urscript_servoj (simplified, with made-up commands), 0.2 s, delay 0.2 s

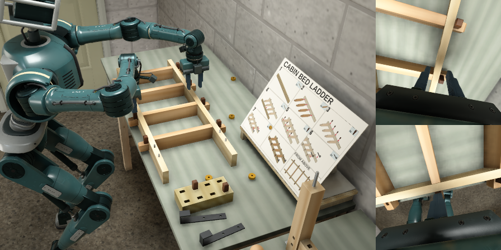R joints 103 28 -98 118 98 -83 75, 353 -57 86, 2 0 -100, 24 -97 0, 0. L joints 96 3 -90 42 93 -94 -37, 603 54 113, 1 0 -100, 97 25 1, 39. Torso joints 271. Base. Camera 436 -1334 964, 8 79 -60, 99 -10 0
right: servoj([1.7923, 0.4835, -1.7063, 2.0633, 1.7135, -1.4485, 1.3168])
right: rq_move(255)
left: servoj([1.6670, 0.0590, -1.5698, 0.7376, 1.6302, -1.6424, -0.6415])
left: rq_move(164)
set_torso([0.271])
set_base([0.000, 0.000, 0.0000])

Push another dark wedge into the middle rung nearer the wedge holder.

right: servoj([1.7982, 0.4888, -1.6952, 2.0643, 1.7388, -1.4587, 1.3119])
right: rq_move(183)
left: servoj([1.6713, 0.0603, -1.5685, 0.7415, 1.6315, -1.6460, -0.6389])
set_torso([0.269])
set_base([0.000, 0.000, 0.0002])
